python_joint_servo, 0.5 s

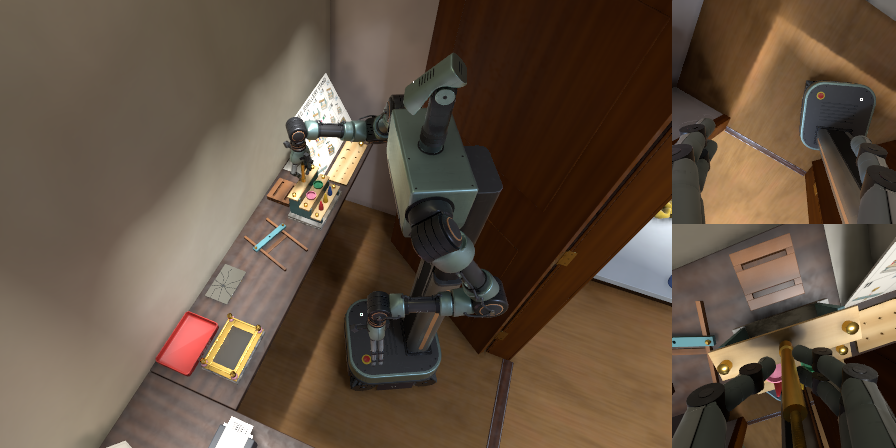R joints 1 38 108 39 -107 144, 404 -397 197, -4 -2 -100, -69 -73 4, 16, tips 0 -17 146, 12 16 147, -12 16 147. L joints -43 8 126 1 -83 97, 186 281 73, 0 9 -100, 3 -100 -9, 126, tips 0 75 145, 12 -74 147, -12 -74 147. Torso joints 929. Base. Camera 370 817 1513, -5 -58 -81, -100 7 1
right.servo_j([0.014, 0.656, 1.877, 0.673, -1.868, 2.516])
right.gripper.move(0.016)
right.move_thumb(0.000, -0.017, 0.146)
right.move_index(0.012, 0.016, 0.147)
right.move_middle(-0.012, 0.016, 0.147)
left.servo_j([-0.744, 0.142, 2.196, 0.013, -1.456, 1.692])
left.gripper.move(0.126)
left.move_thumb(0.000, 0.075, 0.145)
left.move_index(0.012, -0.074, 0.147)
left.move_middle(-0.012, -0.074, 0.147)
torso.move(0.929)
base.move(0.000, 0.000, 0.000)

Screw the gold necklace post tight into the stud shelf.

right.servo_j([-0.035, 0.673, 1.935, 0.646, -1.828, 1.415])
